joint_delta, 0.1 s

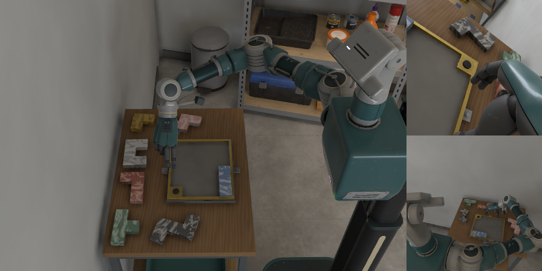R joints 69 57 -78 83 114 -66 -69, 538 -218 78, -1 0 -100, 9 100 0, 75, tips 15 2 124, 24 92 125, 7 92 125, -10 40 66, -22 39 59. Torso joints 729. Base. Camera 438 767 1241, 0 -68 -74, -100 1 -1

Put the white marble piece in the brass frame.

R507511483498442616680501t500500500i500500500m500500500l500500501 T502
